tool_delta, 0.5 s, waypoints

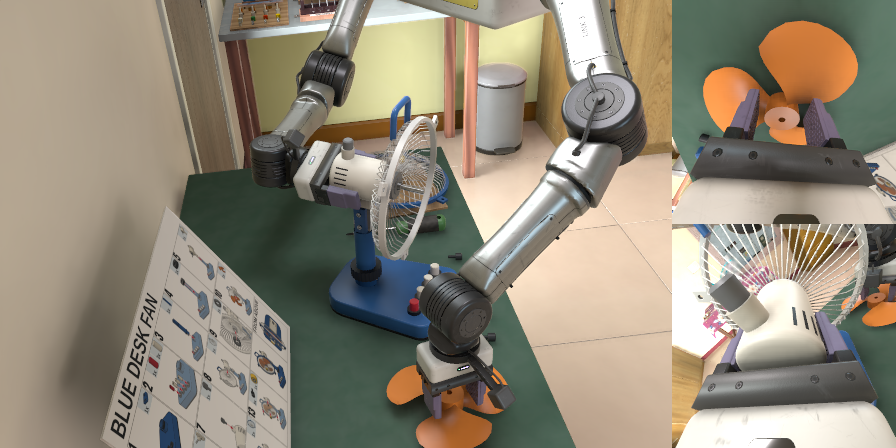R -7 574 984, 90 6 -44, -43 34 -83, 69. L 106 781 693, 0 100 0, -95 0 -31, 56. Base. Camera 812, -5 55 83, 100 9 0

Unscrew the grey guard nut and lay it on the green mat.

R500500500500500500490 L495496469484489531506 B500500500
